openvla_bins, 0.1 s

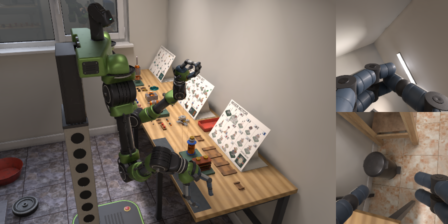R 135 332 1090, 47 87 13, -81 49 -32, 55, tips 0 -37 146, 12 36 147, -12 36 147. L 132 -222 1318, 52 -26 -82, -64 -75 -16, 0, tips 0 -2 142, 12 -4 145, -12 -4 145. Base. Camera 1074, 3 -88 -47

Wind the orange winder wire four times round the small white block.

128 128 128 128 128 128 111 128 128 128 128 128 128 128 128 128 128 128 128 128 128 128 0 128 128 128 128 128 128 128 128 128 128 128 128
